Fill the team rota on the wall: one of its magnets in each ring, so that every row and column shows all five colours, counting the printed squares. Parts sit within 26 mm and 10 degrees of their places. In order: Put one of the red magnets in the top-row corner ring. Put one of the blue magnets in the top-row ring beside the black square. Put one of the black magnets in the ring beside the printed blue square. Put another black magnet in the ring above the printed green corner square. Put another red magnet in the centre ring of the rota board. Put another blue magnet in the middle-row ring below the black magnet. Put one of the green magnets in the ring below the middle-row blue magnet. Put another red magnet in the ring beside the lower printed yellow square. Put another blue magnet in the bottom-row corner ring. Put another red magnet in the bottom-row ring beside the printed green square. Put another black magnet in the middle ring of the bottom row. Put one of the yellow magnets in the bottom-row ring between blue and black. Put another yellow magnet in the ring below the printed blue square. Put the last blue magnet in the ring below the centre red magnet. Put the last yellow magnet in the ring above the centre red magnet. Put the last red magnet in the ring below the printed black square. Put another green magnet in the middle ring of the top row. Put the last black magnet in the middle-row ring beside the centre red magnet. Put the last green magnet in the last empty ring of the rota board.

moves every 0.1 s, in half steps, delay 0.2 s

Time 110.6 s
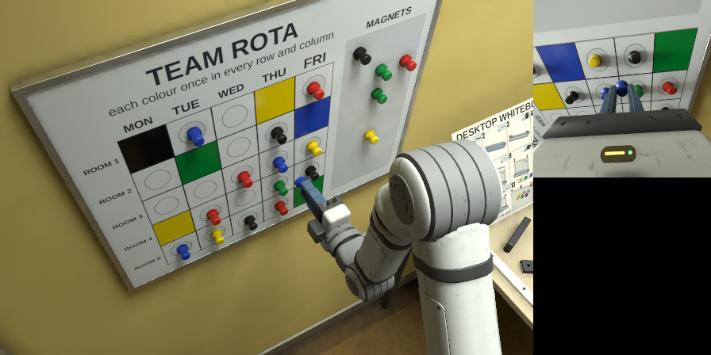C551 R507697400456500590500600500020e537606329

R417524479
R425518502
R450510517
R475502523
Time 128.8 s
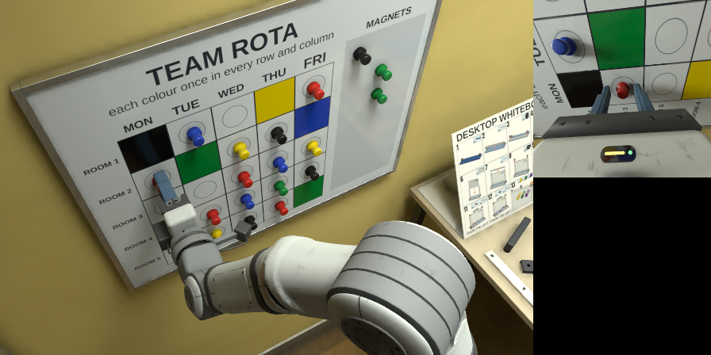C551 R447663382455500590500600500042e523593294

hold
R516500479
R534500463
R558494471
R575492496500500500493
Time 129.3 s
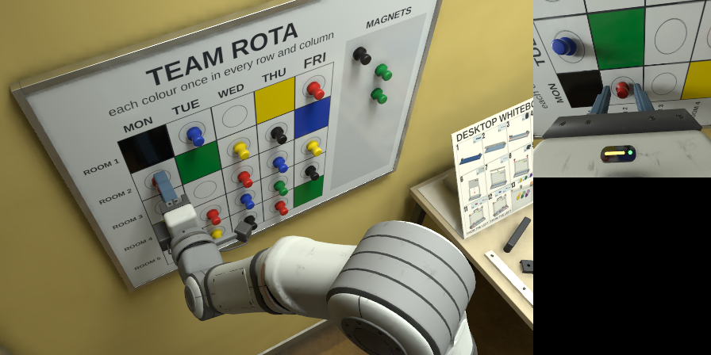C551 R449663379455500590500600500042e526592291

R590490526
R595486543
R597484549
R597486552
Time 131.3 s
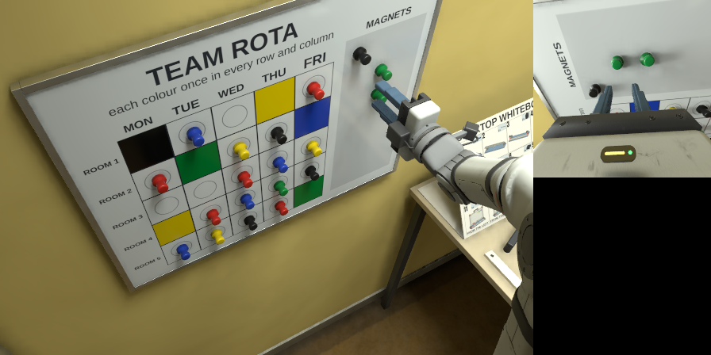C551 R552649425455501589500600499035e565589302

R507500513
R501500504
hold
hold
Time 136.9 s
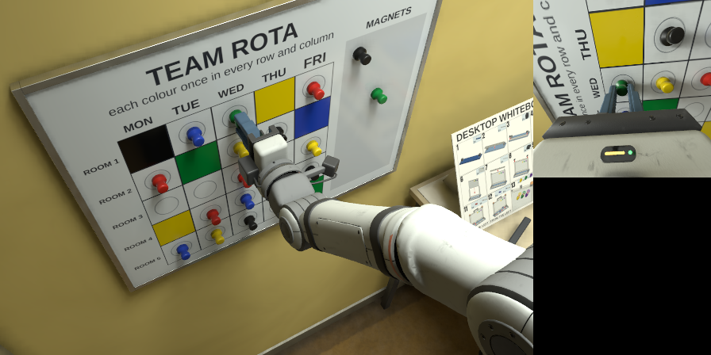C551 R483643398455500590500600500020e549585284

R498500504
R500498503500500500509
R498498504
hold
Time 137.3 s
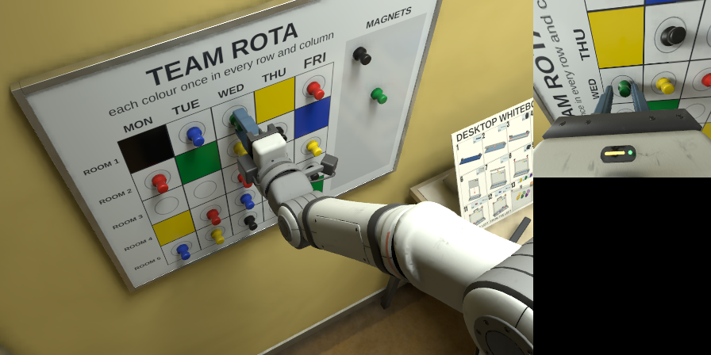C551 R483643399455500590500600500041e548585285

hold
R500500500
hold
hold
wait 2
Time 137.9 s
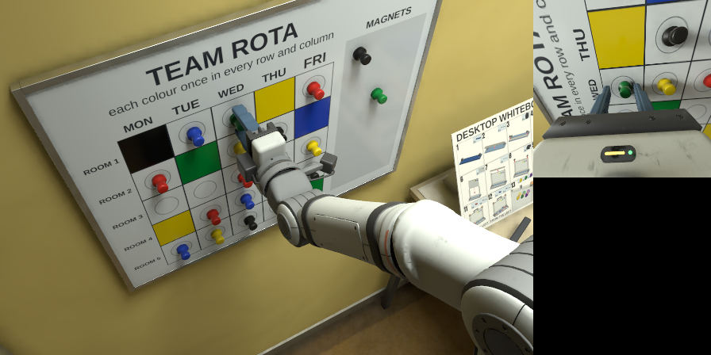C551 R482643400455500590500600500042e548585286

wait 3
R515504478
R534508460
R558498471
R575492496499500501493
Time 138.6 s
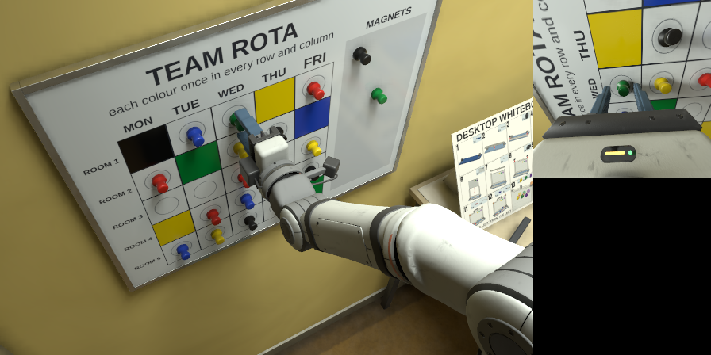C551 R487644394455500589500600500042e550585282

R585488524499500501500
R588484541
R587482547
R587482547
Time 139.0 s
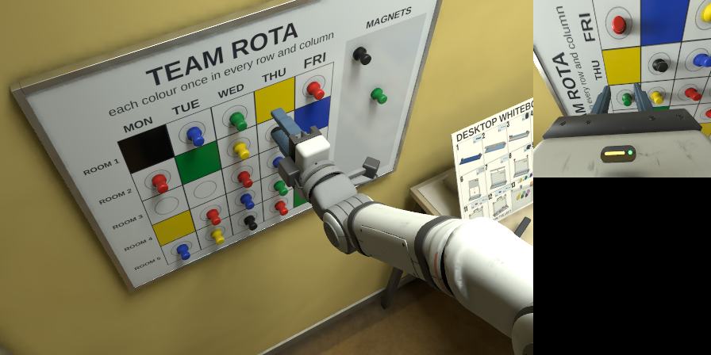C551 R503641399455500589500600500035e555584278

R587482547
R587482547
R587484547
R586482546
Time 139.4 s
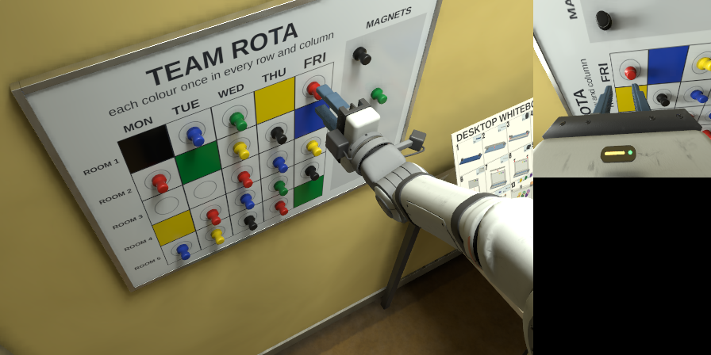C551 R525637410455500589500600500035e557584281

R578484542
R565488538
R541492530
R522496523
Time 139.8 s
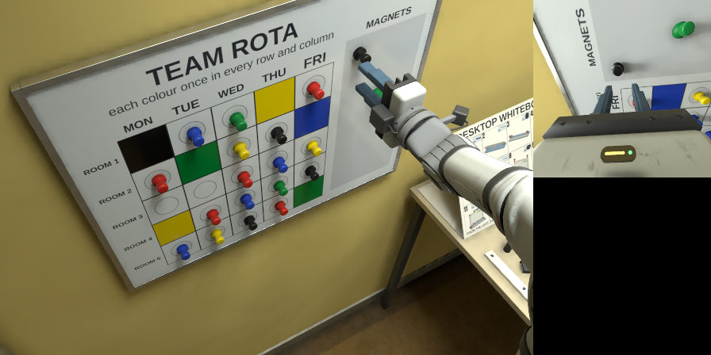C551 R540634418455500589500600500035e560585287

R507498513
hold
hold
hold
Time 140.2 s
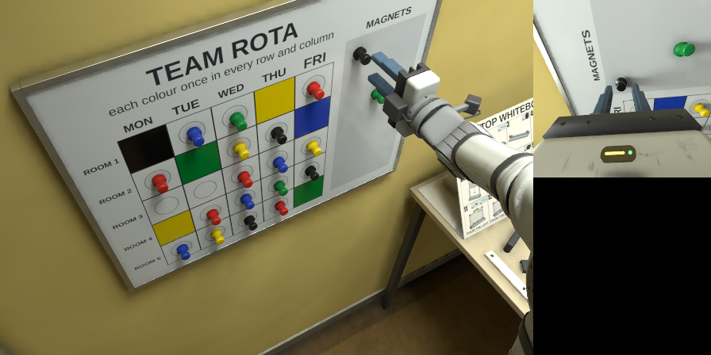C551 R543634422455500590500600500035e561586290

hold
R490496515
R481492529
R483496526
R491500514500500500465
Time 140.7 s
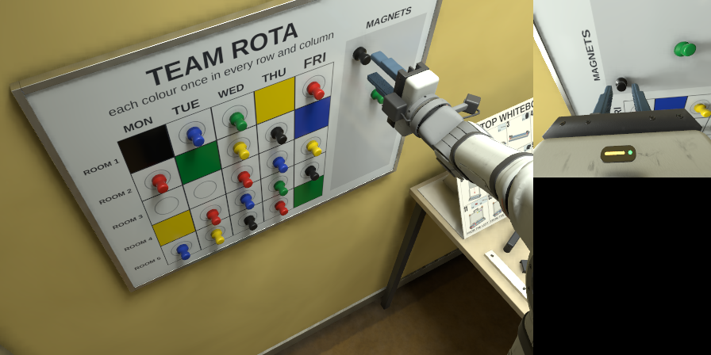C551 R541633423456500590500600500035e561586292

R498498504
R499498501
R499500501
hold
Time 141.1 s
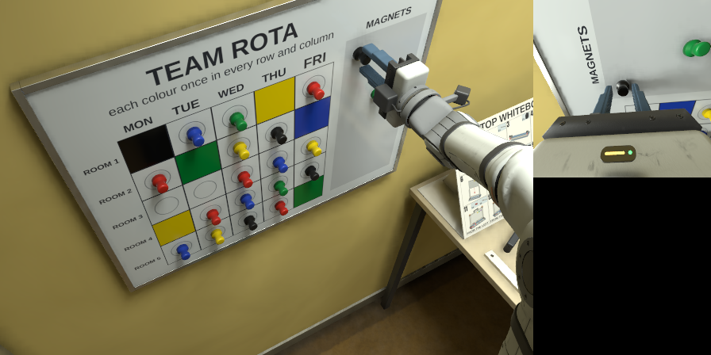C551 R539633427456500590500600500023e560586293

hold
hold
hold
R501500499
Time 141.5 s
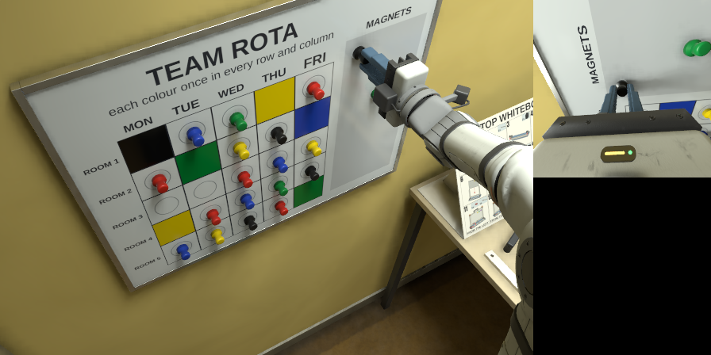C551 R539633427456500590500600500019e560586294

R506500489
R512500475
R516500458
R514504451
R508502468
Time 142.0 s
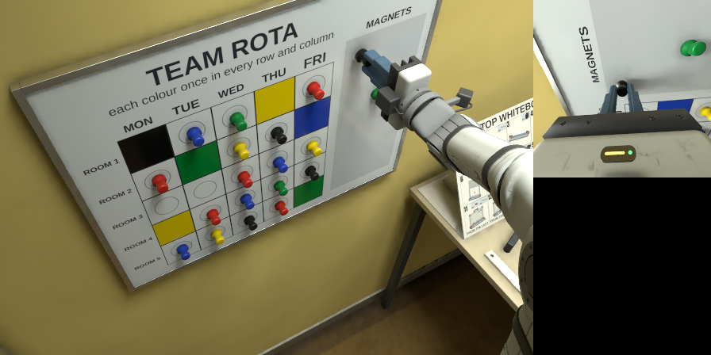C551 R542633421456500590500600500019e561585289

R502500490
hold
hold
R482512489500500500509
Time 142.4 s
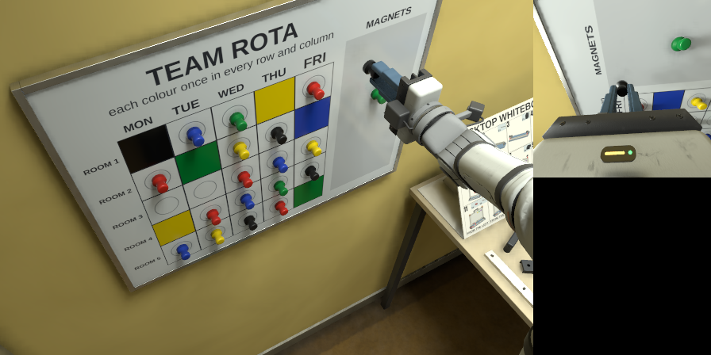C551 R543634417456500590500600500019e561585286

R460528477
R437540468
R425548463
R419554460500498500509
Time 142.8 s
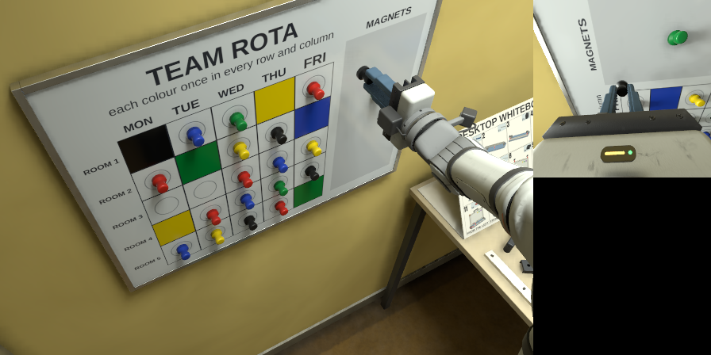C551 R535639413456500590500600500019e559585285

R418556459
R418556459
R418554459500500500500
R418554459
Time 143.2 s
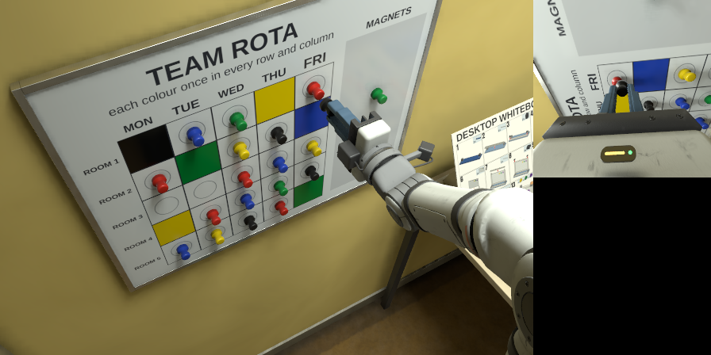C551 R519650406455500589500600500019e555585288

R418554459
R419554460
R421556459
R418554459
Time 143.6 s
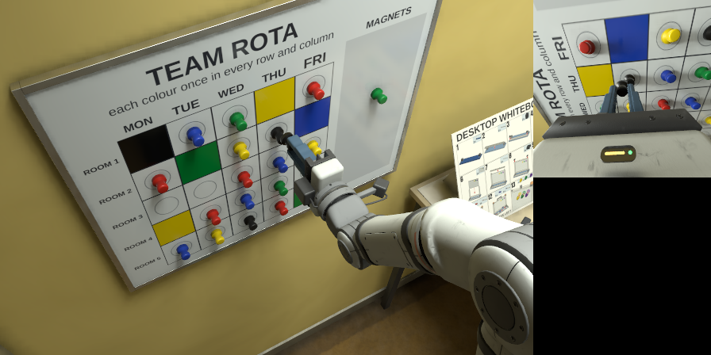C551 R501662397456500590500600500020e547587294

R418554459
R421554459
R423550465
R424544483
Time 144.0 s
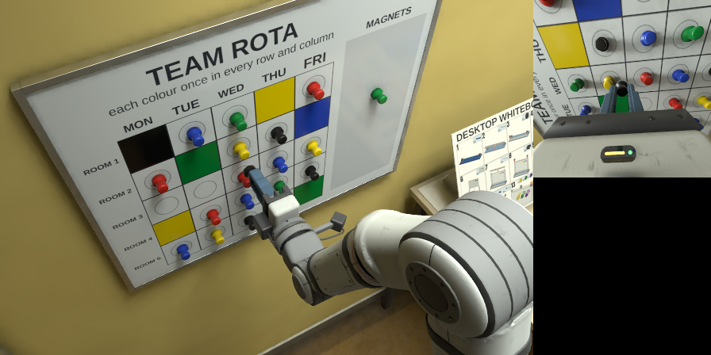C551 R481675387456500590500600500020e533592301

R430536505
R453520520
R476506525
R492500518
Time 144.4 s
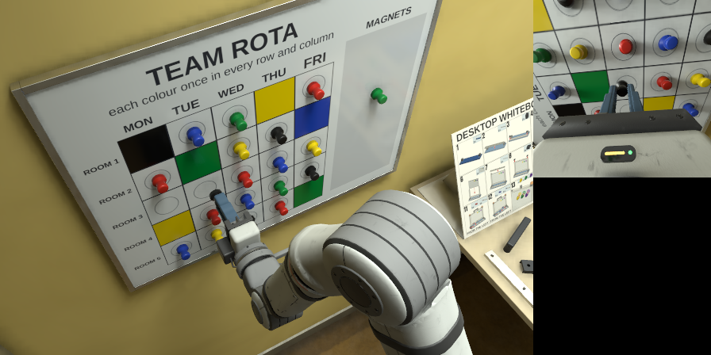C551 R466683387455500590500600500020e521599306

R495498510
R498498504500500500509
R497498503
hold
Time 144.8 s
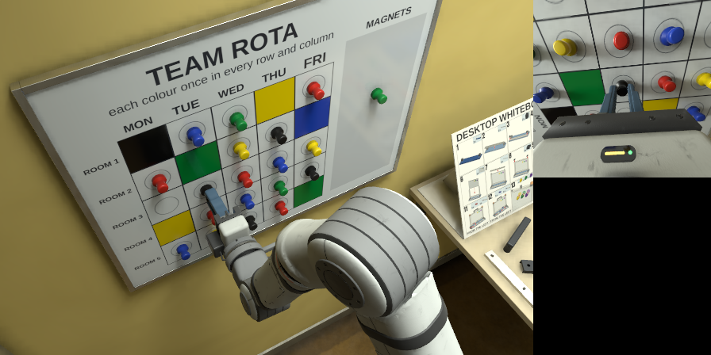C551 R465683389455500589500600499020e520599308

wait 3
R498500504500500500510
R497500506500500500513
R497500506
R498500504500500500513
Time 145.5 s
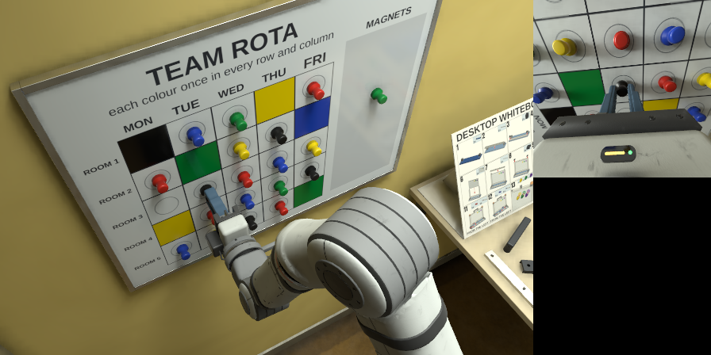C551 R465683390456500590500600499033e520600308

R500498503
R500500503
R499500501
hold
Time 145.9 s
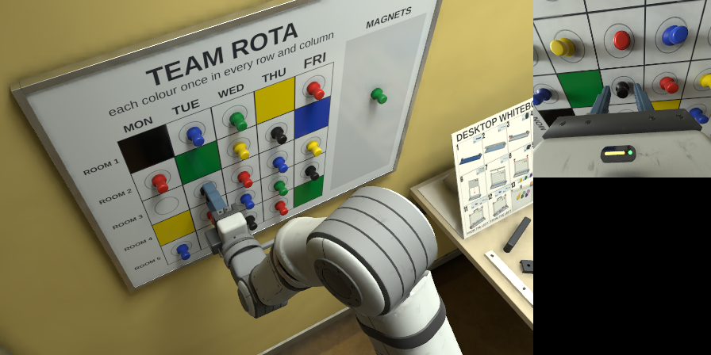C551 R465683391456500590500600499042e520600308

hold
hold
R516498479
R534496463
R556490472
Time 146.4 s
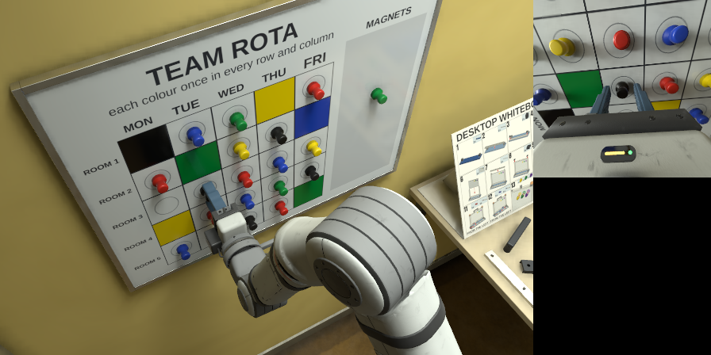C551 R467683388456501590500600499042e521599307

R575486496501500501493
R587484523
R589480540500500500500
R589478546
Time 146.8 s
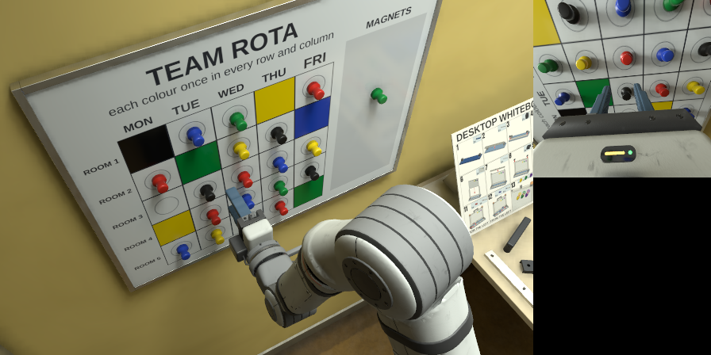C551 R481680387455500589499600500038e530595306

R590480547
R589480548
R589478548
R589478546
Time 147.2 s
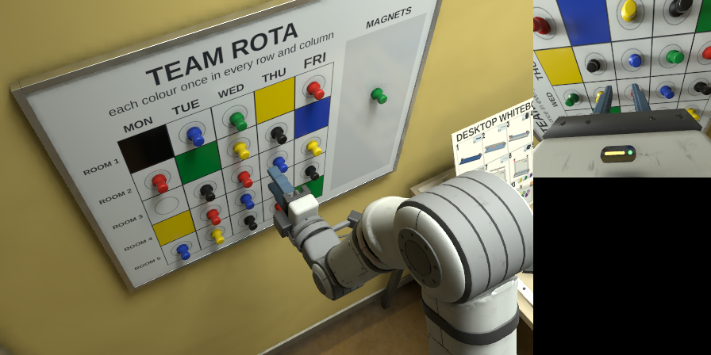C551 R501676398455500589500600500035e543592307

R589478546
R589478548
R589480548
R590480547
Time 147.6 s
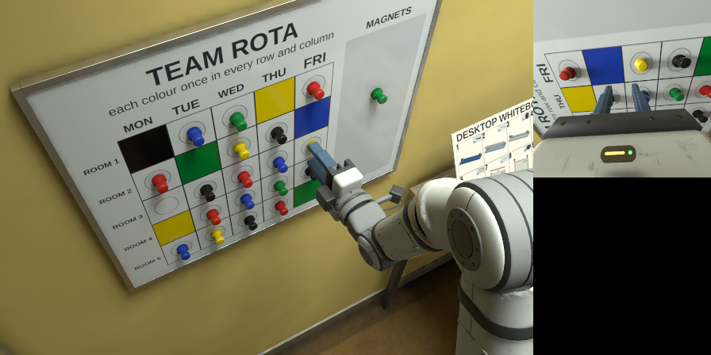C551 R520671408455500589500600500035e553591308

R589478546
R589478546
R587480547
R581482543
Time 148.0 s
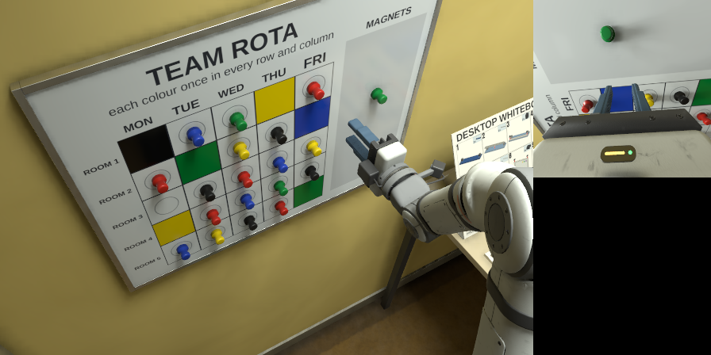C551 R543666419455500589500600500035e562592310

R568484538
R541490530
R519496523
R507498513
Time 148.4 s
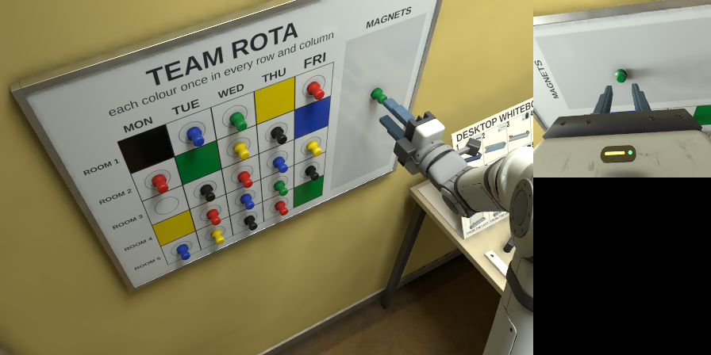C551 R555663427455500589500600500035e568594313

hold
hold
hold
R491500517
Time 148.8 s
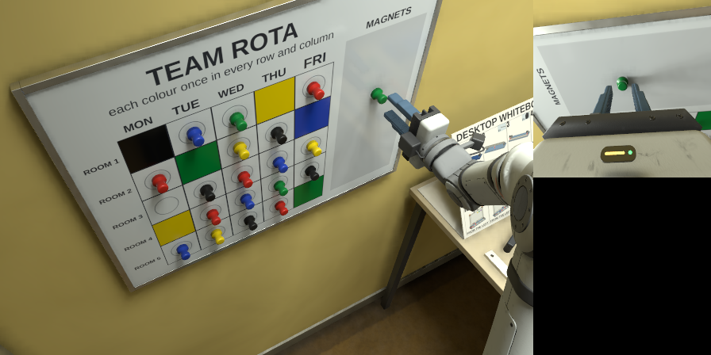C551 R555663428456500590500600500035e569595314

R482498530
R485500528
R491500514500500500465
R498498504
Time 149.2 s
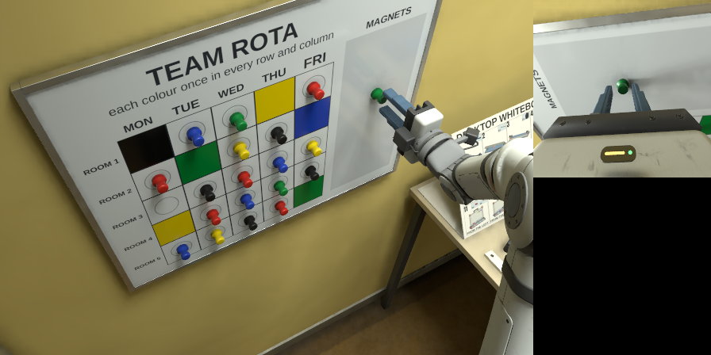C551 R553663433456500590500600500035e568596317

hold
hold
hold
hold
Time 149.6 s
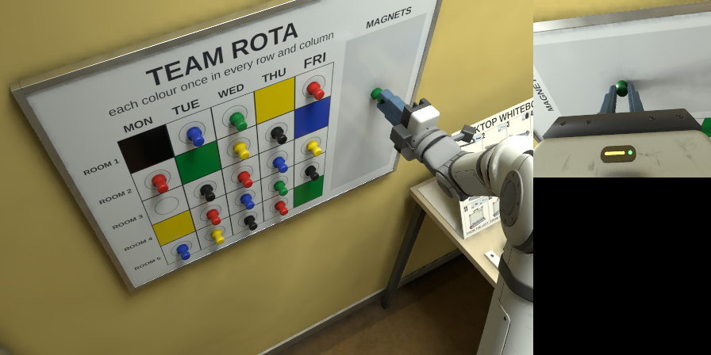C551 R553663433455500590500600500019e568596317

R499498501
hold
R501498499
R505498487
R511498474
R516500455
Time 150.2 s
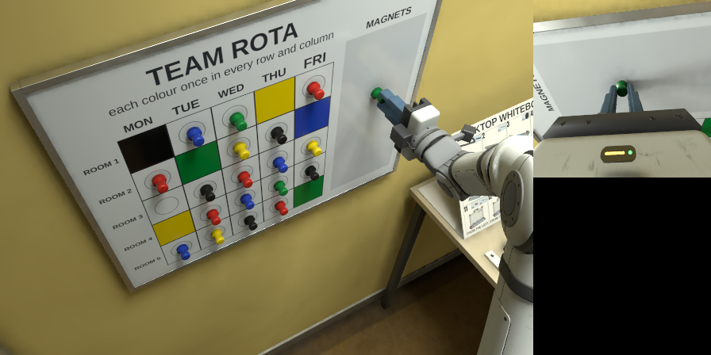C551 R553663433456500590500600500019e568596316

R513502452
R507502469
R503500489
hold
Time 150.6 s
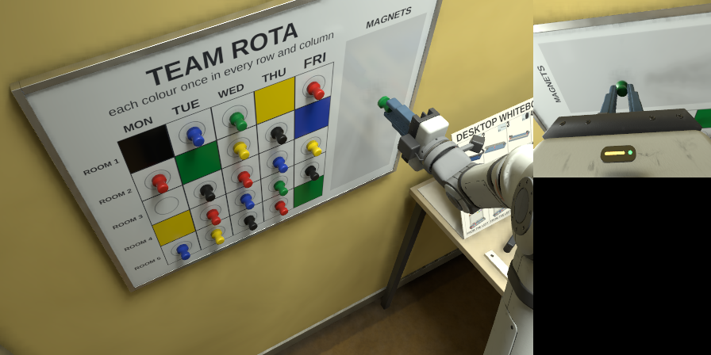C551 R556663424456500590500600500019e568593312

hold
R478504488500500500509
R453508476
R429512465
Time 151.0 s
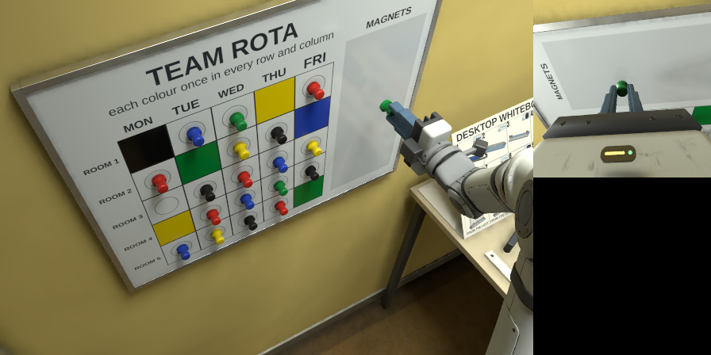C551 R555663424456500590500600500019e568593311

R414514457
R407518453
R406518451500498500509
R407516453
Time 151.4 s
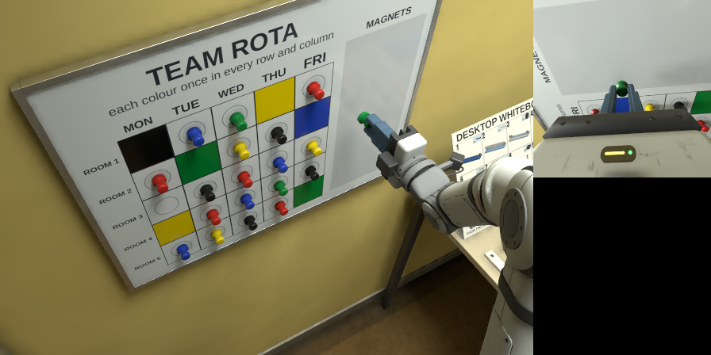C551 R536667414456500590500600500019e560591308

R408516454
R407518453500500500500
R407518453
R408518451
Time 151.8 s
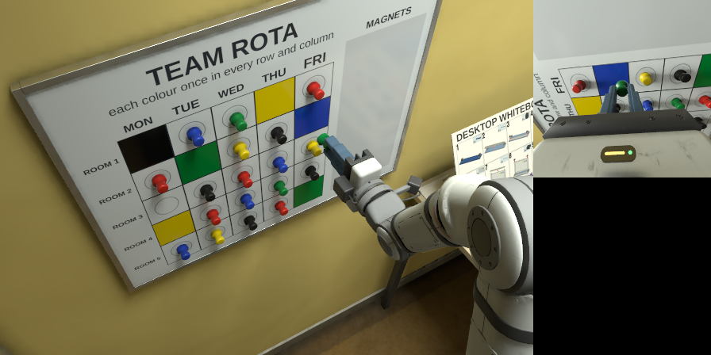C551 R516671404456500590500600500020e551591306

R410516453
R407516453
R405518454
R407518453
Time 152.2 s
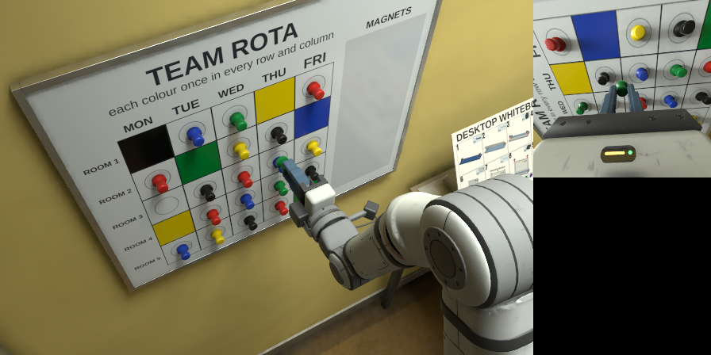C551 R495675394456500590500600500020e540592304

R408516454
R408516454
R407518453
R408516454
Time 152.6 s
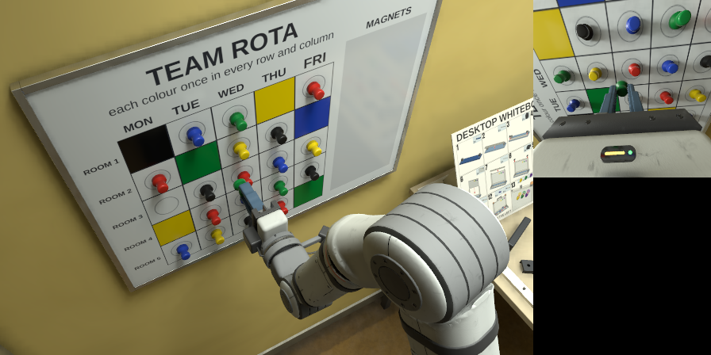C551 R477678385456500590500600500020e528594302

R412516459
R416514480
R422512501
R447508516
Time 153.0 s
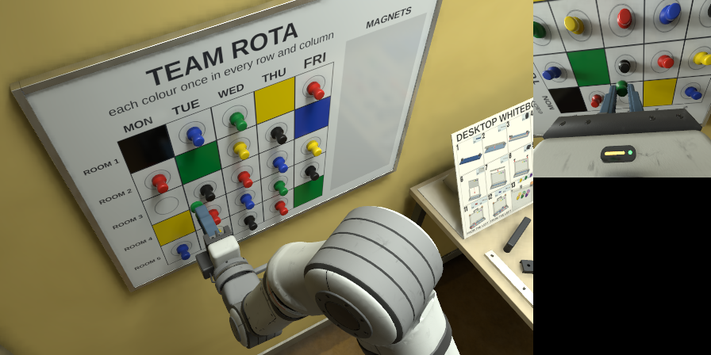C551 R455682376456500590499600500020e515599300

R477502522
R492498518
R497500511
R497500506501500499500
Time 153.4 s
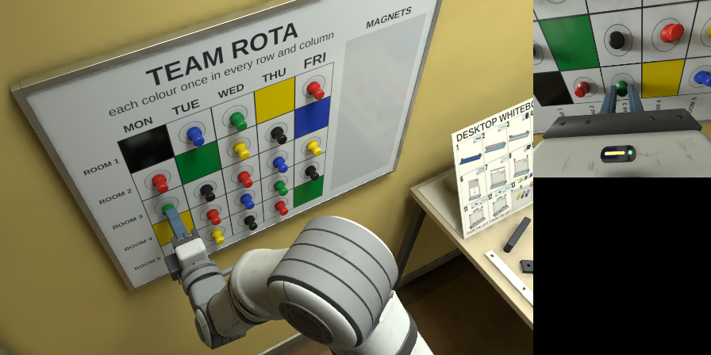C551 R448683380455500589499600500020e511602302

hold
hold
hold
R497498506500500500510
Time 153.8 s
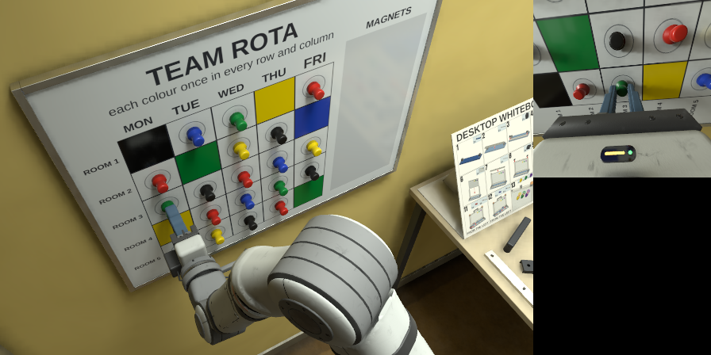C551 R447683380455500589500600500020e511602302

R497498508500500500513
R497500508
R498500504500500500513
R500498503
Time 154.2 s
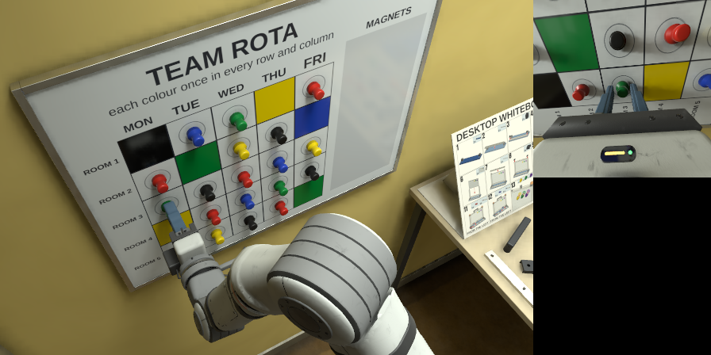C551 R447683381455500589500600500037e511602303

R500498503
hold
R500500500
hold
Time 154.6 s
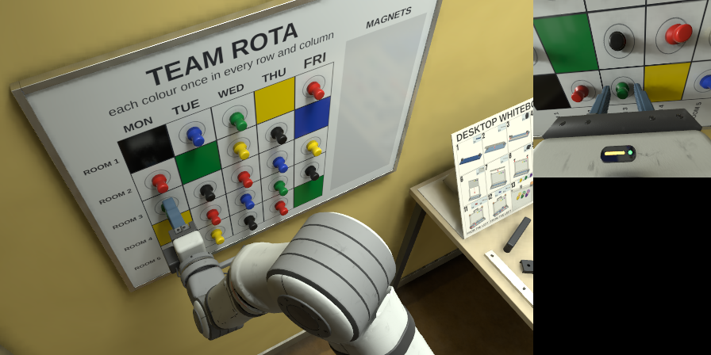C551 R447683382455500589500600500042e511602303

hold
R511500476
R523500451
R519498433
R508498424
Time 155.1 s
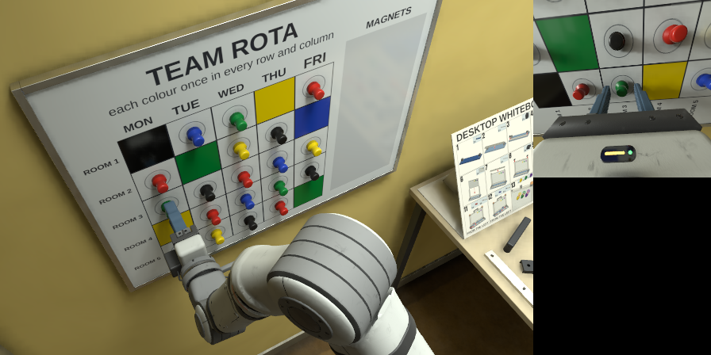C551 R449683377455500589500600500042e511601300

R503500418
R503500415
R504498417
R504498422
